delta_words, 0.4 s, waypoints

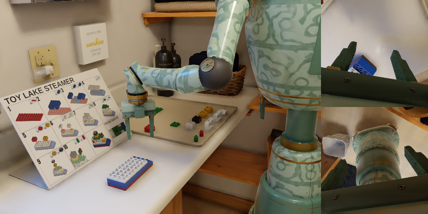R 475 508 1260, 0 100 0, 99 0 12, 110. L -90 450 988, 0 100 0, 99 0 15, 68. Base. Camera 522, -2 34 94, 100 5 0

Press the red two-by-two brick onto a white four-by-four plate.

R right 0 L right 11 up 3 away 82 ccw 26 B500500500
